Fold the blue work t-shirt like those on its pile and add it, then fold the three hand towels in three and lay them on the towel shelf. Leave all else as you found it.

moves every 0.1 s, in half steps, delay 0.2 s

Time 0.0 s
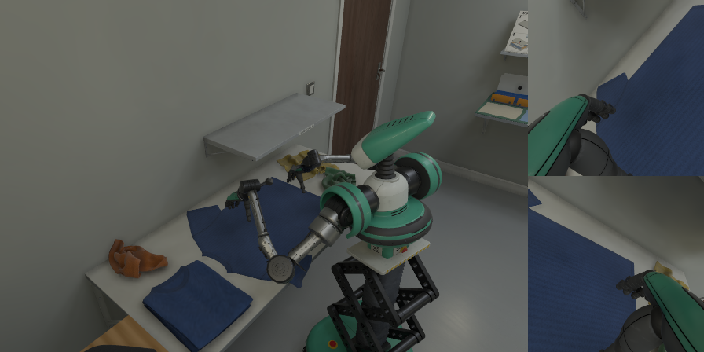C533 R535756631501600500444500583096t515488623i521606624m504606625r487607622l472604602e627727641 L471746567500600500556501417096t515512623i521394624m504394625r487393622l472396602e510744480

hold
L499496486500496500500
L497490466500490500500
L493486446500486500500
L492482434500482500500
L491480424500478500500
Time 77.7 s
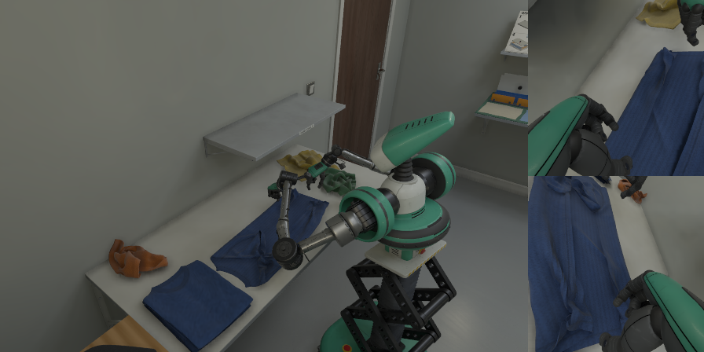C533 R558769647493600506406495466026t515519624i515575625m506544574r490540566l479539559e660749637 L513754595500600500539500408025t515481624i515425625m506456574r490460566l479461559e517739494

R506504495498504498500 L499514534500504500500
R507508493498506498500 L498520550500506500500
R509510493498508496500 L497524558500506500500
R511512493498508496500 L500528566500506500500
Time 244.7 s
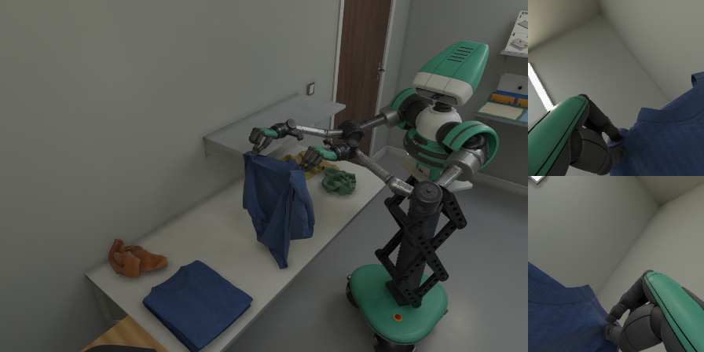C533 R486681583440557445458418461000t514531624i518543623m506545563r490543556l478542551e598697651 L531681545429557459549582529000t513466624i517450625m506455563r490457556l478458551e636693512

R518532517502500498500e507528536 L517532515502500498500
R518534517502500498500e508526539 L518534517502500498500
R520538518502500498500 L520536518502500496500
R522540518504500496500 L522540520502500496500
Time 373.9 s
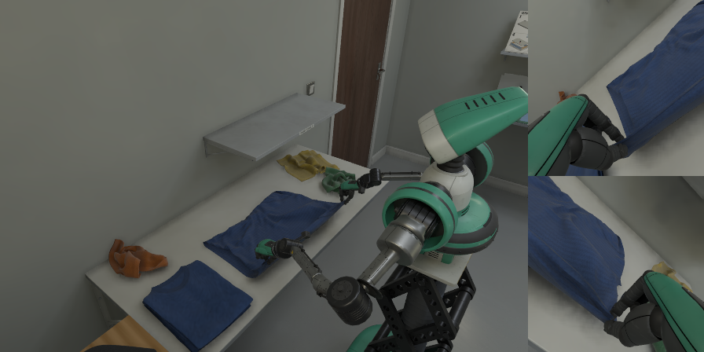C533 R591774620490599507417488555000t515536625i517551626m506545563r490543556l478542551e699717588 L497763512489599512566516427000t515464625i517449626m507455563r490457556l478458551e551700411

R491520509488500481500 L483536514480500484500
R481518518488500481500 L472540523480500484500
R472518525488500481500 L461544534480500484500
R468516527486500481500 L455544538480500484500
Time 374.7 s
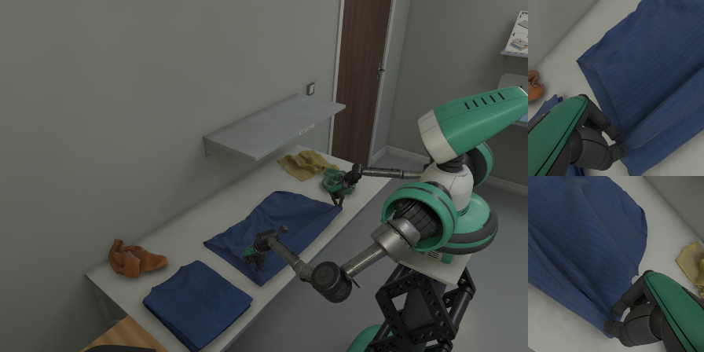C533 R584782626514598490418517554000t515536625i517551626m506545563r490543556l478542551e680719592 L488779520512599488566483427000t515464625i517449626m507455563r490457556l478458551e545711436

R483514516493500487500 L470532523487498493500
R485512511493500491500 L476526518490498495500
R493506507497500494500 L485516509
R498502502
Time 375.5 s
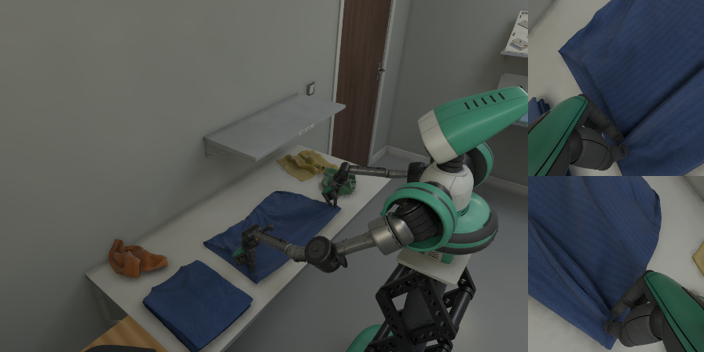C533 R580786630526595483421531553000t515536625i517551626m506545563r490543556l478542551e663718592 L480788527521595477564469430000t515464625i517449626m507455563r490457556l478458551e543710464

hold
hold
hold
R496500504 L496502500
R491500509 L490502503
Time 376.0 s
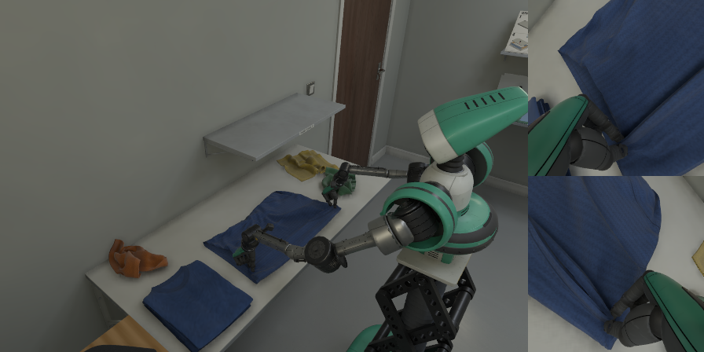C533 R580786630526595483421531553000t515536625i517551626m506545563r490543556l478542551e663718592 L480787527521595477564469430000t515464625i517449626m507455563r490457556l478458551e542710463

R485502513 L486502505
R483502516 L484502503
R483502514 L488504503
R487500511 L490502501
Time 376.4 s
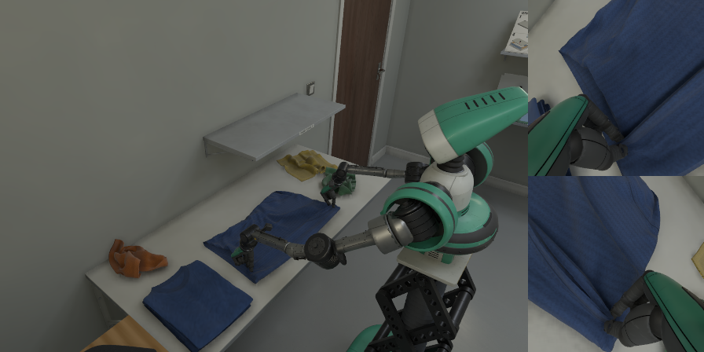C533 R578787632526595483421531553000t515536625i517551626m506545563r490543556l478542551e661718592 L478788527521595477564469430000t515464625i517449626m507455563r490457556l478458551e542709466

R495500507500500500500
hold
hold
hold
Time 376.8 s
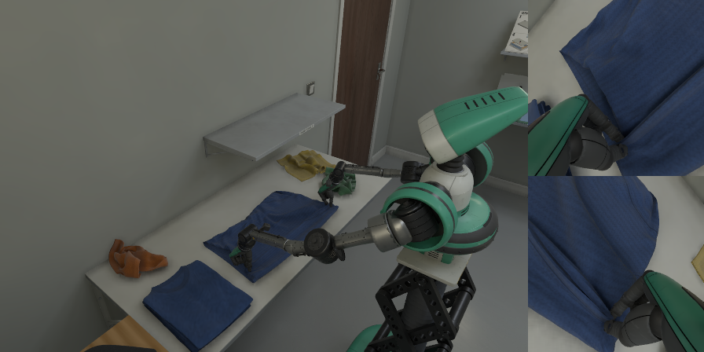C533 R575787634526595483421531553000t515536625i517551626m506545563r490543556l478542551e656717592 L477788528521595477564469430000t515464625i517449626m507455563r490457556l478458551e542708470

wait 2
Rt502525490i504477489 Li505524489
Rt501515494i502487495m500499503r500499502l500499501 Lt502483493i503513494m500501503r500501502l500501501
Rt500499498i499506499m500498507r500498506l501498506 Lt501500498i500495499m500502507r500501504l501502505
Rt500489499i499517500m500500508r500499506 Lt500511499i498481500m500500508r500502508l500501506
Rt500488499i499519499m500501507r500499504 Lt499513499i496482499m500500506r500501505l501501504
Ri499515500m500500502r500500502l500500502 L500500500t499512500m500500502l500500502
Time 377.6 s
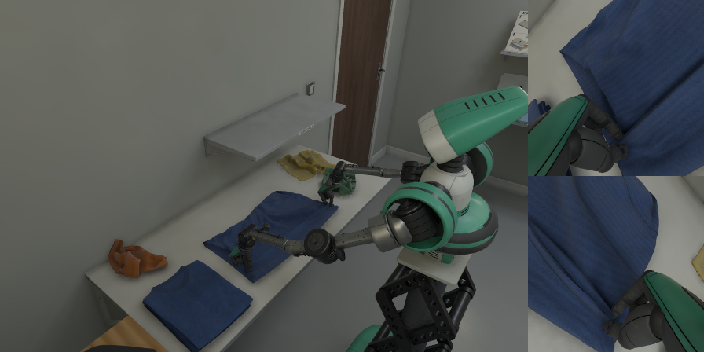C533 R575787634526595483421531553000t516536624i516553625m506543567r490541560l478540554e656717592 L477788528521595477564469430000t516464624i518445625m507457568r490458559l478460554e542708470

Rt500496500i499505500m500500502r500500502l500500502 Lt500505500i499496500m500500502r500500502l500500502
Rm500500502r500500502 Lm500500502l500500502
Rr500500502 Li500501500r500500502
Rm500500502l500500501 Lm500500502r500500502
Rr500499501 Li500501500
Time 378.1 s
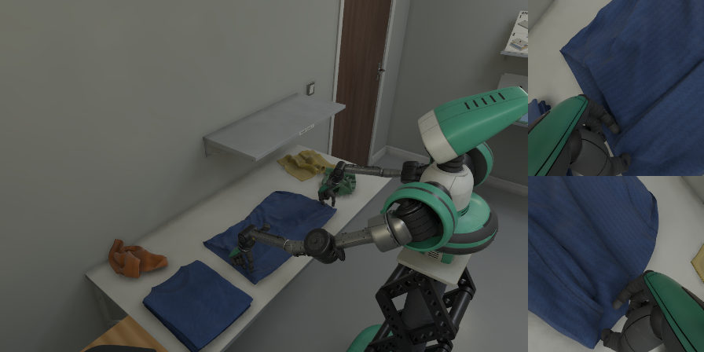C533 R575787634526595483421531553018t515524624i515570625m506544573r490541564l478540558e656717592 L477789528521595477564469430018t515476624i515430625m507457573r490459564l478460558e542708470

Rr500499501 Lt501496500i501504500l501501501
Rl501499501 Lt501490498i501510498m500500497r500500498l501500499
Lt501484496i502515496r500500497l501500497
Lt500489498i501510498m500500497
Lt500498500i500501500m500500497r500500497l501500498
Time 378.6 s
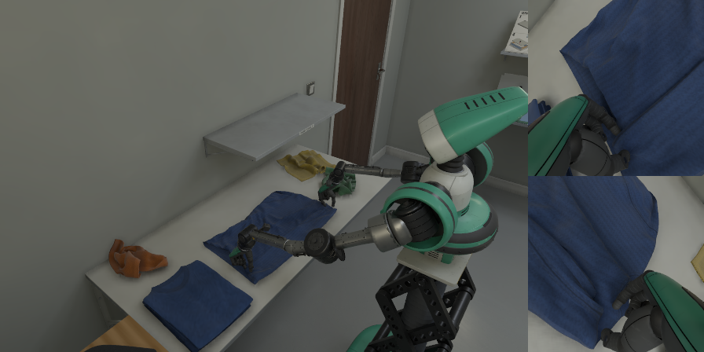C533 R575787634526595483421531553018t515524624i515570625m506544574r490540566l479539560e656717592 L477789528521595477564469430008t516470623i516437624m507457573r490459565l479460558e542708470

Lt499503502i499496502m500500497r500500497l500500498
Lt499504501m500500497l500500498
R500486504502500504500 L496486500502500504500m500500497r500499498l500499498
R499468510505500508500 L490468499507500507500t500502501m500500499l500499500
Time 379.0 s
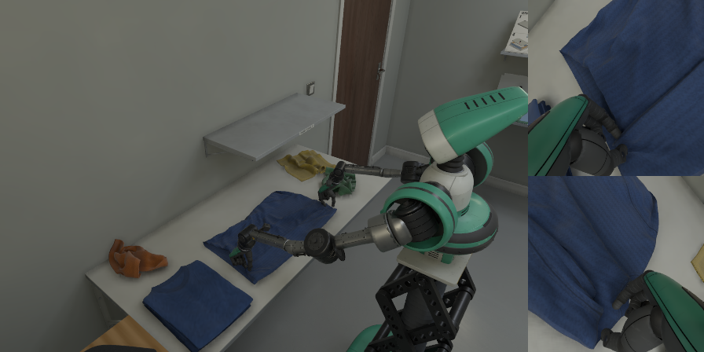C533 R575787634526595483421531553018t515524624i515570625m506544574r490540566l479539560e656717592 L477789528521595477564469430002t515465623i516440624m507457569r490460561l479460555e543708470

R499454514509500511500 L486454497511500509500m499500501r500499501l500500501
R497450512511500515500 L486448501513500511500t500504501i499496501m499500506r500501505l500501504
R495452510512500519500 L486448505515500513500t500508501i499491501l500501504
R491456511514500523500 L487450509517498515500m500500505r500501504l500501504
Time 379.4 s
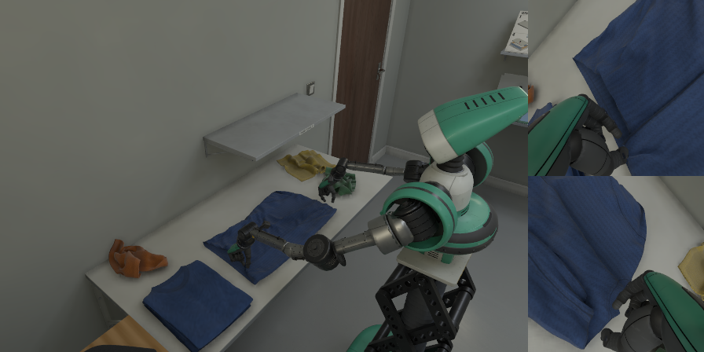C533 R575779636518598489419522554018t515524624i515570625m506544574r490540566l479539560e662716593 L474780528515597483566478428006t515468624i516438625m506457569r490459562l478460556e541709461

R491458509516500525500 L487456509518498517500l500500502
R491458507516500527500 L487456511518498517500e498496460
R490460505516500527500 L487458511518498517500
R490466505516500527500e538500499 L487462511520496516500l501500500
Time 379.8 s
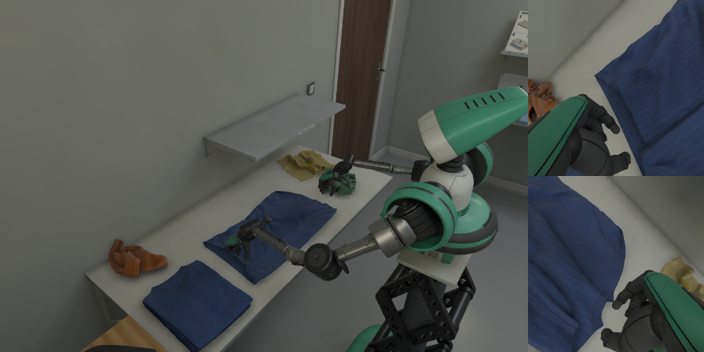C533 R572770638501600499417501555018t515524624i515570625m506544574r490540566l479539560e671717594 L470771530503600496568495427017t515475625i515431625m506457574r490460566l478461559e541709452

R490472503516500525500 L487470511518496517500
R490478501516500525500 L487474511518498517500
R492484499516500523500 L489482511515498515500
R492490497514500521500 L491488509515498513500
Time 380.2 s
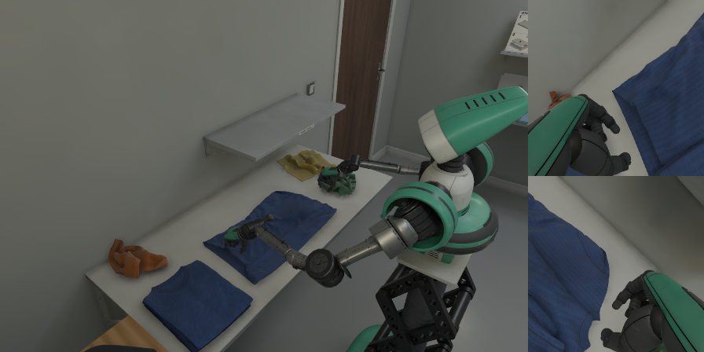C533 R570764640485598510418482555018t515524624i515570625m506544574r490540566l479539560e676717593 L468764533493599507569510429017t515476625i515431625m506457574r490460566l479461559e541709448

R494492497512500517500 L493492507513498511500
R493496495509500513500 L495496507511498509500
R496500496507500509500 L496498504
L498500502502500504500
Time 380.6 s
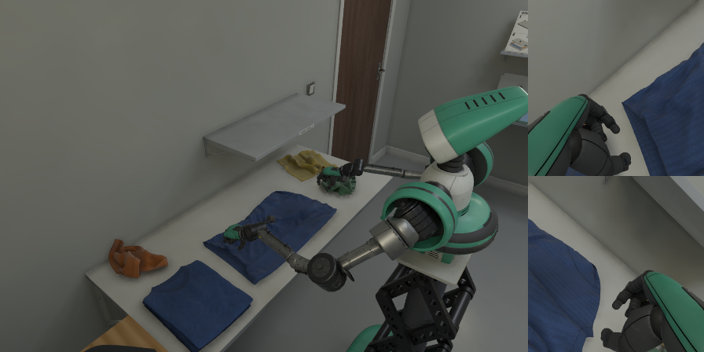C533 R568762639472594519422466552018t515524624i515570625m506544574r490540566l479539560e681720590 L465762535484597517569523431017t515476625i515430625m506457574r490460566l479461559e542711445

hold
L500500500
hold
B503501500
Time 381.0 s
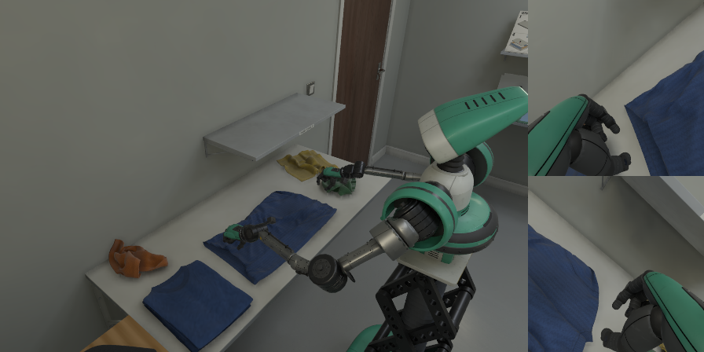C533 R567762639469593521423462552018t515524624i515570625m506544574r490540566l479539560e681722589 L465762536481597518568526432017t515476625i515430625m506457574r490460566l479461559e543711445

B508502500
B516504500
B524506500
B531509500
B535510499
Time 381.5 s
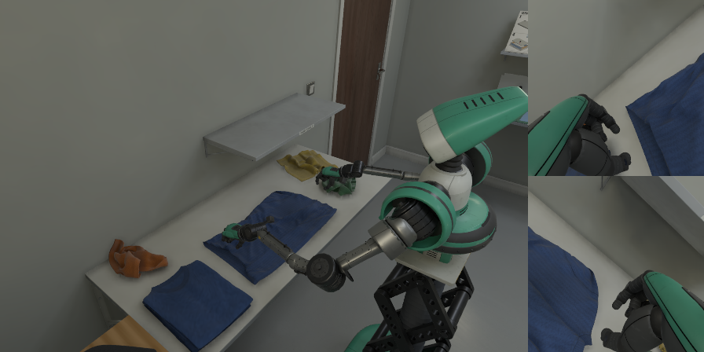C533 R565761640469593521423462551018t515524624i515570625m506544574r490540566l479539560e679722590 L463761537481596519568527432017t515476625i515430625m506457574r490460566l479461559e540711446

B537510499
B538510500
B538510500
B536510499
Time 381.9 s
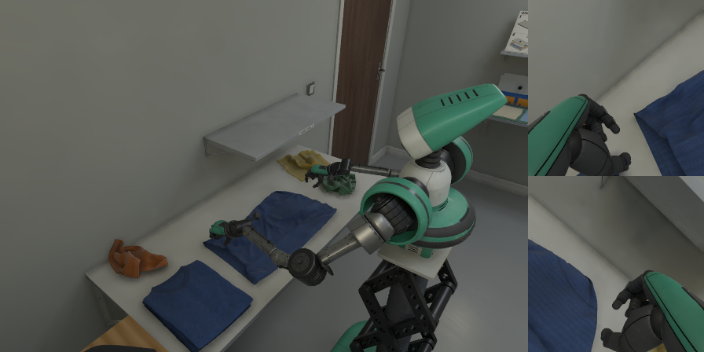C533 R551762647469593521423463552018t515524624i515570625m506544574r490540566l479539560e666722596 L449762543481597518568526432017t515476625i515430625m506457574r490460566l479461559e527711452

B531509499
B525507500
B519505500
B512503500
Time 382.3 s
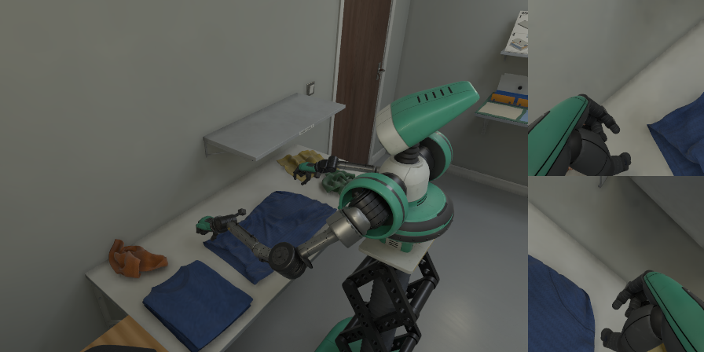C533 R536762654469593521423463552018t515524624i515570625m506544574r490540566l479539560e649722603 L433762551482597518568526432017t515476625i515430625m506457574r490460566l479461559e510711460

hold
hold
hold
hold
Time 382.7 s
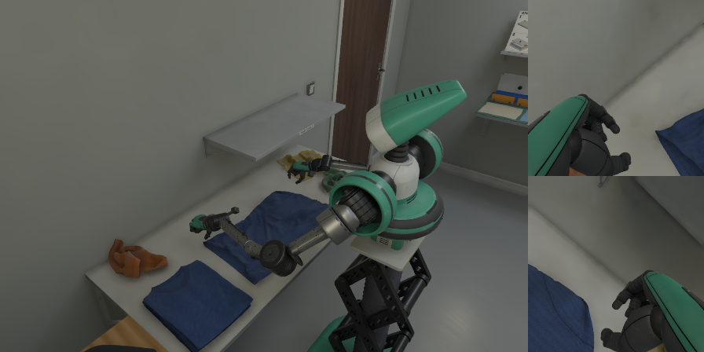C533 R532762656469593521423463552018t515524624i515570625m506544574r490540566l479539560e646722605 L429762553482597518568526432017t515476625i515430625m506457574r490460566l479461559e508711461

hold
hold
hold
hold
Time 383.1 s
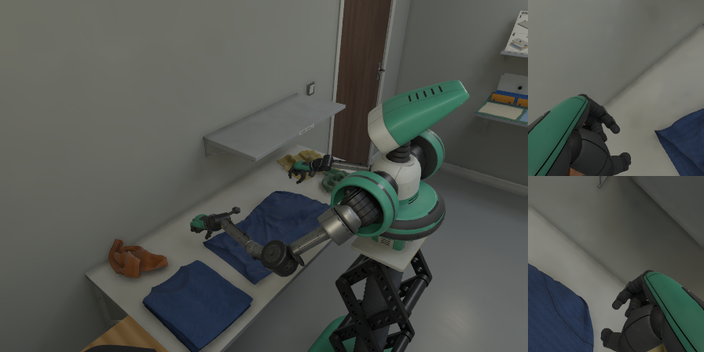C533 R533762655469593521423462552018t515524624i515570625m506544574r490540566l479539560e647722605 L430762552481597518568526432017t515476625i515430625m506457574r490460566l479461559e508711461

hold
R484506505500498498500t500494500i500505500 L499508510500502500500t500504500i500496500
R467516513498496498500t500493500i500507500 L496520524498504498500t500508500i500493500
R452526520498496496500 L495532539498506496500t500507500
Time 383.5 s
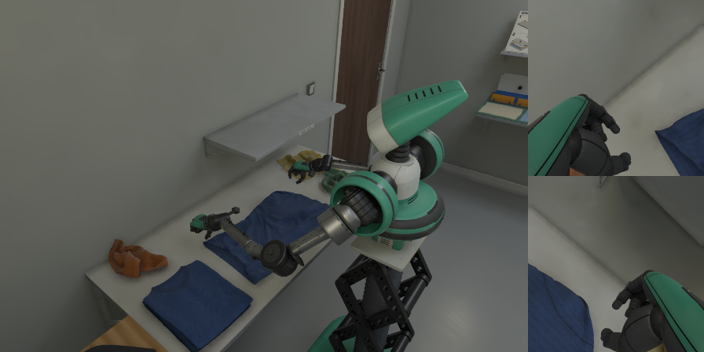C533 R532762655469593521423463552018t515524624i515570625m506544574r490540566l479539560e646722605 L430762552481597518568526432017t515476625i515430625m506457574r490460566l479461559e508711461

R444532525498496496500 L496538545496506496500
R440532525496494496500 L496538545496506498500
R442530525496494496500t500499500 L494536543498506498500
R450526523498494496500 L495532539498506498500
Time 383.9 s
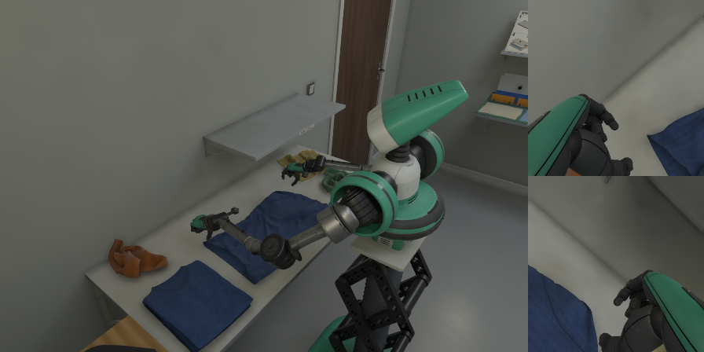C533 R523767659471594519421465550028t515518624i515577625m506544574r490540566l479539560e635721606 L429768559484597517566523429028t515483625i515424625m506457574r490460566l479461559e507712471

R459520516500496496500 L497524530498504498500
R479510510500498498500 L497514516
hold
hold
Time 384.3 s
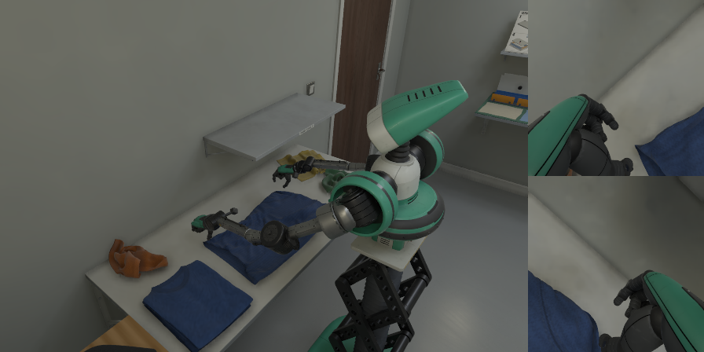C533 R513772664473595516418469547028t515517624i515577625m506544574r490540566l479539560e620716607 L428775567487598516564521426028t515483625i515424625m506457574r490460566l479461559e508710485

L502496500
R500500500
hold
hold
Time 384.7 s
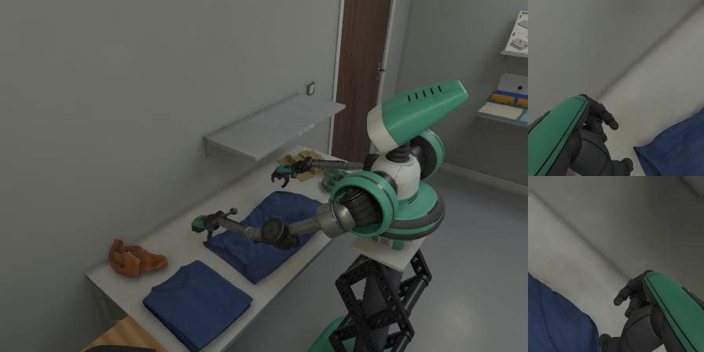C533 R512773664473595516418469547028t515517624i515577625m506544574r490540566l479539560e618716607 L428775568487598516564521426028t515483625i515424625m506457574r490460566l479461559e508709487

hold
hold
R500496500e507508505 Le495508490
Re509516507 L500498500e493518485
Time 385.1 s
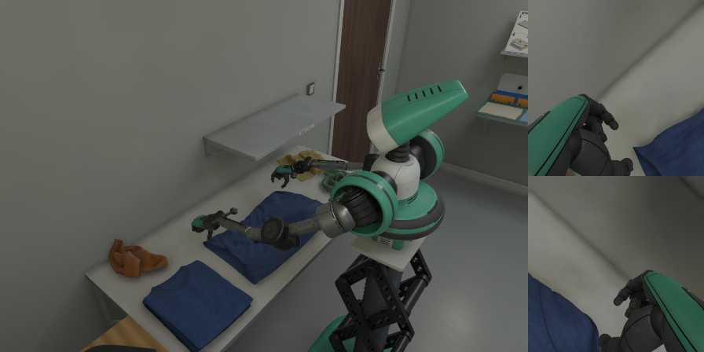C533 R512773664473595516418469547028t515517624i515577625m506544574r490540566l479539560e618716607 L428775568487598516563521426028t515483625i515424625m506457574r490460566l479461559e508709487

Re511524509 Le492526481
Re513528509 Le490528479
R500496500e513532511 L500496500500502500500e488532477
Re515536513 Le488536475
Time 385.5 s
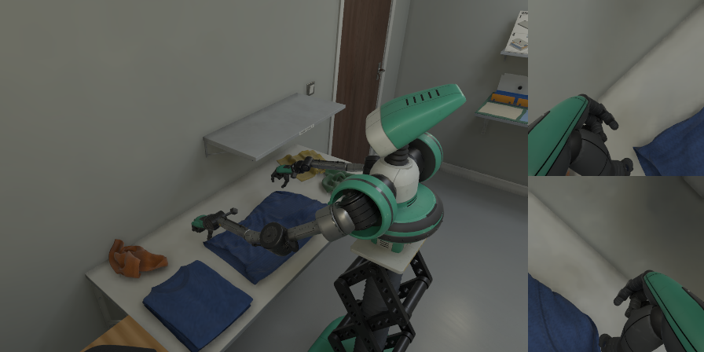C533 R512773664473595516418469547028t515517624i515577625m506544574r490540566l479539560e619718608 L428775568487598516564521426028t515483625i515424625m506457574r490460566l479461559e507712484

Re513538515 Le486538475
Re513538515 Le486540477
Re511538515 Le486538479
Re509538515 Le486538481
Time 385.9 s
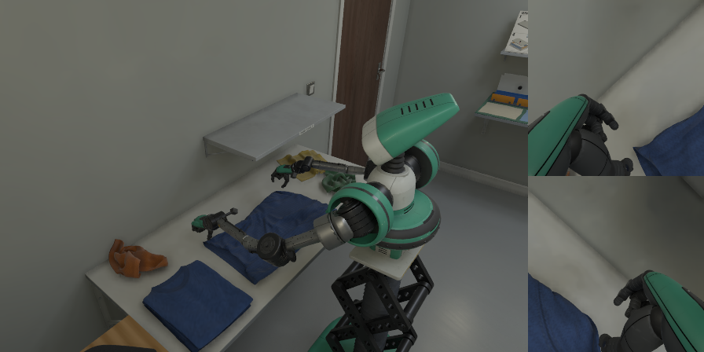C533 R512773664473595516418469547028t515517624i515577625m506544574r490540566l479539560e622726611 L428775568486598516563521425028t515483625i515424625m506457574r490460566l479461559e505719479

Re507538515 Le486538483
Re507536515 L500498500e487536485
Re505534516 Le487532487
R498498500e503530514 Le487530489
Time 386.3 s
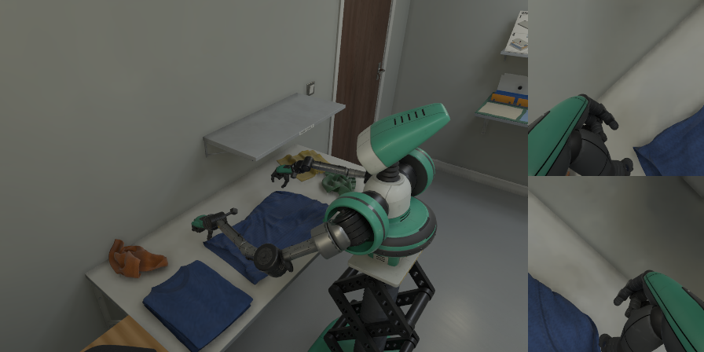C533 R512773664473595516417469547028t515517624i515577625m506544574r490540566l479539560e624734614 L428775568486598516563521425028t515483625i515424625m506457574r490460566l479461559e502728475

Re503526512 L500500500e489526493
R500500500e501520508 L500500500e492520495
Re501516506 Le494514497
L502502500
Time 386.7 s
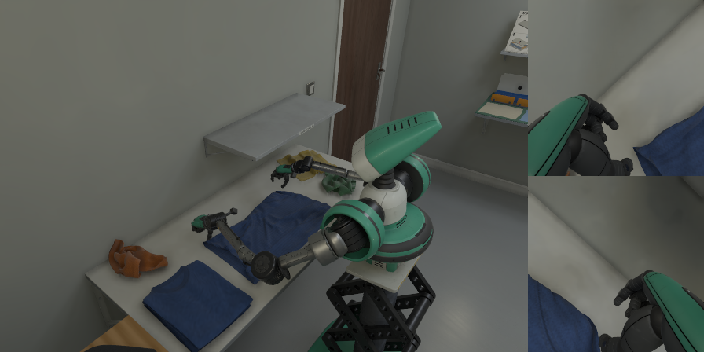C533 R512773664473595515417469547028t515517624i515577625m506544574r490540566l479539560e625742617 L428775568486598516563521425028t515483625i515424625m506457574r490460566l479461559e499735473

hold
L500500500
hold
R500504500
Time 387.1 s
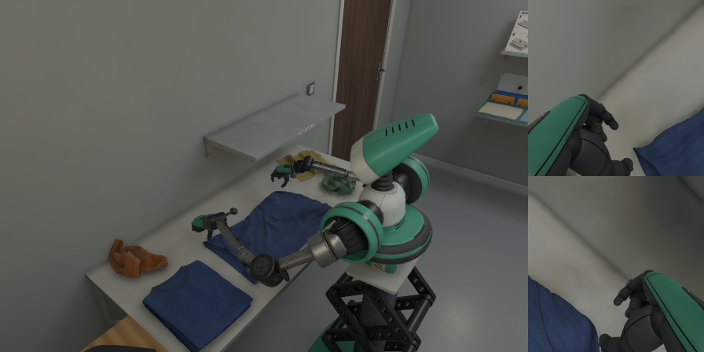C533 R512772664473595515418469547028t515517624i515577625m506544574r490540566l479539560e625742618 L428775568486598516563521425028t515483625i515424625m506457574r490460566l479461559e498736472

hold
hold
R492506503498502496500 L503506506498498498500
R482512504493504489500 L503510514496498496500
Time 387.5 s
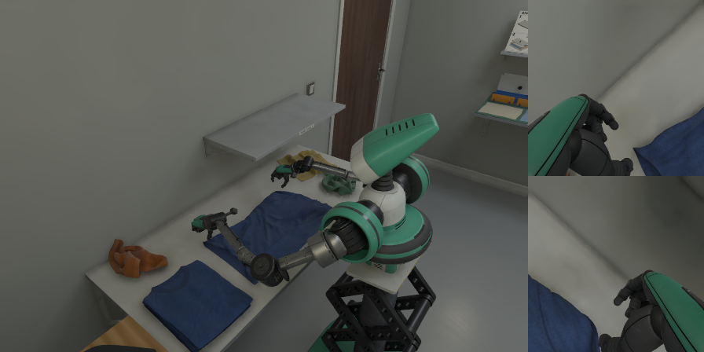C533 R512773664473595515417469547028t515517624i515577625m506544574r490540566l479539560e625742618 L428775568486598516563521425028t515483625i515424625m506457574r490460566l479461559e498736473

R476524504490504483500 L504520520493496493500
R474534506488504481500 L504530520491496493500
R478546504488504481500 L505542516491496493500
R482550502491502485500 L503546510492496495500
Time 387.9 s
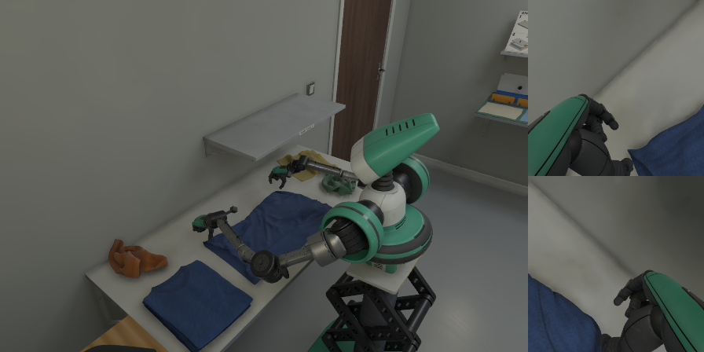C533 R509776665482598511416479550028t515517624i515577625m506544574r490540566l479539560e618741617 L429778571490599512565516426028t515483625i515424625m506457574r490460566l479461559e498736477

R490554499495502490500 L503548506496498496500
R496550498 L502546504
R500534500 L502532500
L502512500
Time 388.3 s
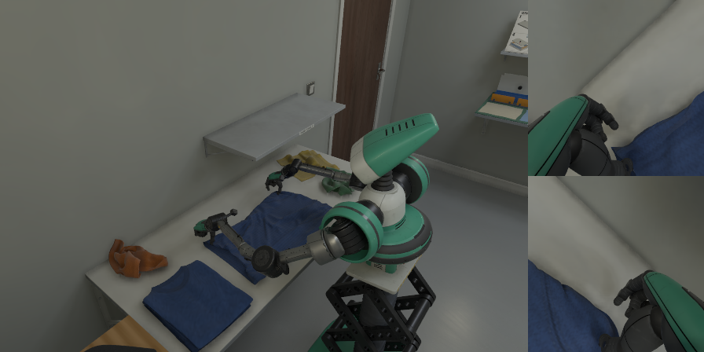C533 R505787665491599505416490553028t515517624i515577625m506544574r490540566l479539560e608739615 L429788573493599508567510426028t515483625i515424625m506457574r490460566l479461559e500737483

hold
Lt501501500
Rt500499501
Rt500501501i500498500 Lt501497500i500502500
R502506500t500504500i500495500 L500508498t501495500i500505500
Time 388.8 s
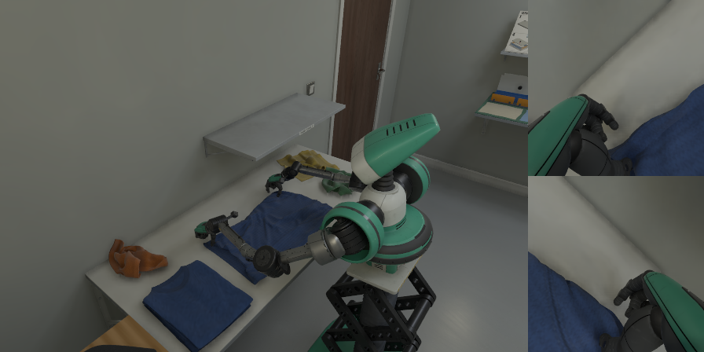C533 R505789665491599506416490553028t515517624i515577625m506544574r490540566l479539560e607740614 L430789573493599508567510426027t514482624i515424625m506457574r490460566l479461559e500738484

R504506500t500505500 L502508496i500505500
R504506500t500505500i500495500 L502508496t501496500i500505500
R504506500t500504500i500496500 L504508496t501496500i500505500
R506506497t500504500i500496500 L504508496i500505500
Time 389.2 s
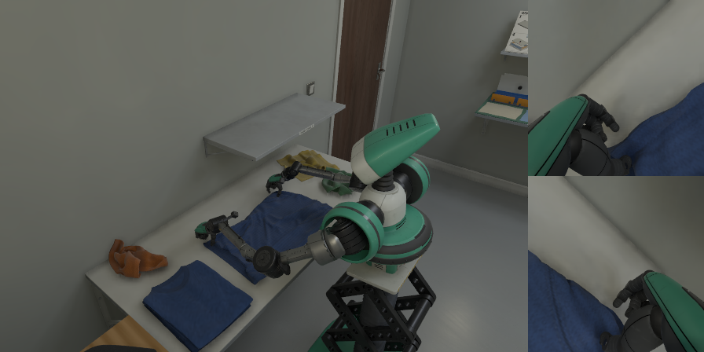C533 R506789665491599506416490553023t515521624i515573625m506544574r490540566l479539560e607740614 L430789572493599508567510426022t515479624i515428625m506457574r490460566l479461559e500738484

R506506497t500504500i500495500 L504508496t501497500i500505500
R506506497t500503500 L504508496t500497500i500505500
Rt500503500i500495500 L504508496t500497501i500505500
R504506498t500503500i500495500 L504506496i500506500
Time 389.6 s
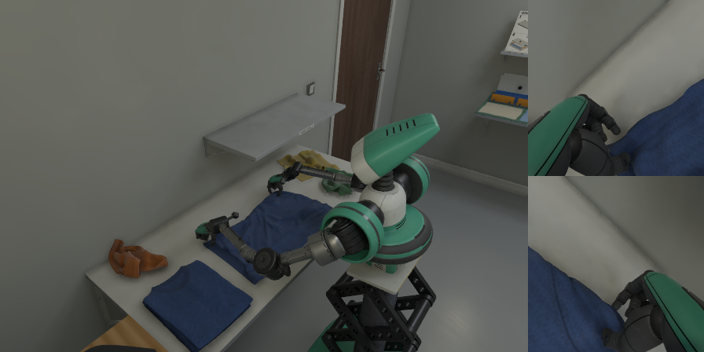C533 R507789664491599506416489553016t515525624i515568625m506544574r490540566l479539560e609741614 L431790571493599508567510426015t515475624i515433626m506457574r490460566l479461559e500738482

R506504497t500503500i500495500 L503506494t501497501i501506500
R506504499t500503500i500495500 Lt501496500i501506500
R506504499t500503500i500495500 L504508496t501496500i501506500
Rt500503500i501495500 Lt500495500i500506500
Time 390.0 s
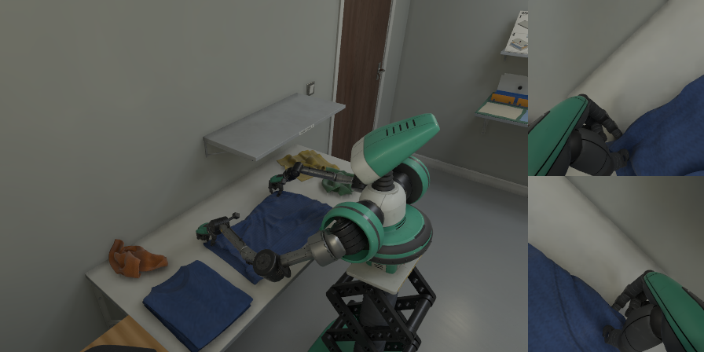C533 R508789664491599506416489553008t515530624i515562626m506544574r490540566l479539560e610741614 L432790571493599508567510426006t515470624i516440626m506457574r490460566l479461559e500739481

R502504500i501494500 Lt500496500i500506500
Rt500503501i501494500 Lt500496500i500506499
Ri501494500 Lt500496500i501507498
Rt500504500i501493499 Lt500495500
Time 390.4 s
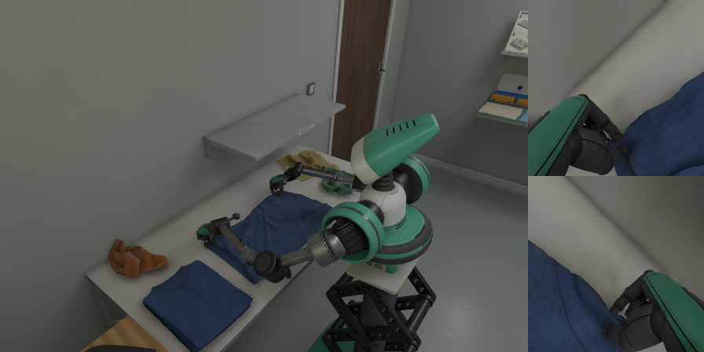C533 R508789663491599506416489553003t515532624i516557626m506544574r490540566l479539560e611742614 L432790570493599508567511426000t515465624i516446626m506457574r490460566l479461559e501739480

Rt500506499i501493498 Lt500494500
Rt500507499i501493498 Lt501492497i501508497
Rt500505499i500496499 Lt502483494i503518493m500500497r500500498l500500498
Rt501514496i502487495m500500498r500500499l500500498 Lt503475490i505526488r500500497
